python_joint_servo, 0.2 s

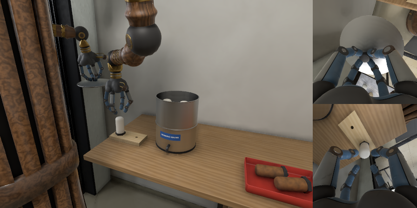R joints 2 15 -61 77 13 -84 -51, 452 125 178, 0 0 -100, -30 95 0, 59, tips 0 -40 179, 39 0 179, 0 40 178, -39 0 179. L joints 92 50 -119 111 26 -72 102, 552 407 321, 31 11 -94, -37 -90 -23, 27, tips 0 24 176, 23 0 176, 0 -23 176, -24 0 176. Torso joints 772. Camera -272 -526 518, 83 46 -31, 49 -87 0
right.servo_j([0.043, 0.258, -1.064, 1.343, 0.223, -1.471, -0.890])
right.gripper.move(0.059)
right.move_thumb(0.000, -0.040, 0.179)
right.move_index(0.039, 0.000, 0.179)
right.move_middle(0.000, 0.040, 0.178)
right.move_ring(-0.039, 0.000, 0.179)
left.servo_j([1.610, 0.866, -2.077, 1.943, 0.456, -1.264, 1.780])
left.gripper.move(0.027)
left.move_thumb(0.000, 0.024, 0.176)
left.move_index(0.023, 0.000, 0.176)
left.move_middle(0.000, -0.023, 0.176)
left.move_ring(-0.024, 0.000, 0.176)
torso.move(0.772)

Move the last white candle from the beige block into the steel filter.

right.servo_j([0.042, 0.259, -1.062, 1.336, 0.226, -1.463, -0.893])
right.gripper.move(0.058)
right.move_thumb(0.000, -0.038, 0.179)
right.move_index(0.038, 0.000, 0.179)
right.move_middle(0.000, 0.038, 0.179)
right.move_ring(-0.038, 0.000, 0.179)
left.servo_j([1.610, 0.866, -2.076, 1.943, 0.457, -1.264, 1.779])
left.gripper.move(0.012)
left.move_thumb(0.001, 0.002, 0.163)
left.move_index(-0.014, -0.005, 0.149)
left.move_middle(0.003, 0.013, 0.151)
left.move_ring(0.013, -0.001, 0.149)
